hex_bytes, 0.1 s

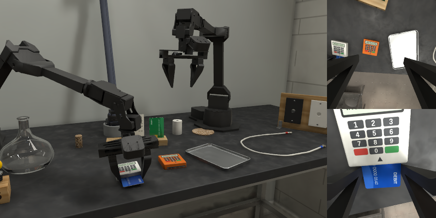R -81 329 639, 7 100 2, 96 -8 27, 53. L 60 101 820, -2 100 -1, 91 2 40, 66. Camera 344, 0 22 98, 100 -1 0

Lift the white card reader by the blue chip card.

81C8127D36E78187D159880F7B581086A809804000
